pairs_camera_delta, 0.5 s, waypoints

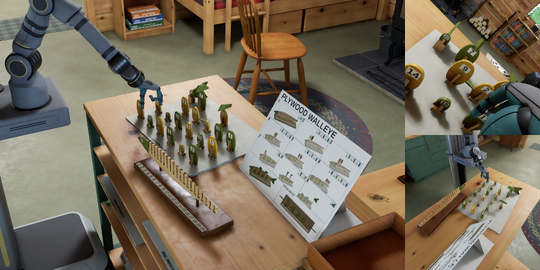R -186 -113 1952, 0 84 54, 94 -18 28, 38, tips 13 5 107, 13 74 105, 5 37 63. Base. Camera 1059, 0 -85 -53

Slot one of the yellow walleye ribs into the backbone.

position x=+46 y=+13 z=-21 rotation rx=+2.1 ry=+20.6 rz=+12.1 grip=-6 thumb thumb_x=+0 thumb_y=+2 thumb_z=-2 index index_x=+0 index_y=-4 index_z=+0 middle middle_x=+0 middle_y=+0 middle_z=+0 | base forward=+0 left=+0 turn_left=+0.0
